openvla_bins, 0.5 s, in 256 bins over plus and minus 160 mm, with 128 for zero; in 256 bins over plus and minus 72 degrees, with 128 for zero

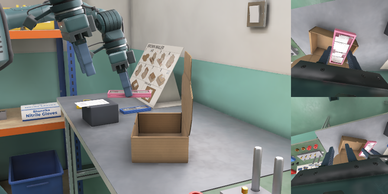R -134 -65 716, 25 91 33, -39 -21 89, 36. L -51 -19 931, 26 94 21, -4 -21 98, 49. Base. Camera 358, -1 -97 -22

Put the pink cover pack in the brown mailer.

128 128 128 128 128 128 83 164 147 113 129 135 130 84 128 128 128
